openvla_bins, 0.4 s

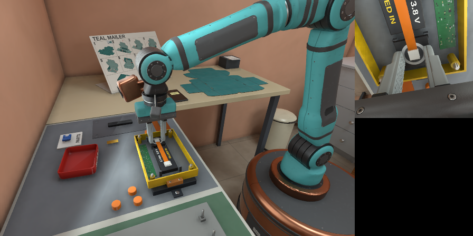R -64 61 609, -1 87 50, -94 16 -30, 28. Base. Camera 395, 2 -87 -49

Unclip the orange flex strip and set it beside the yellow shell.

128 125 126 128 127 129 0 128 128 128
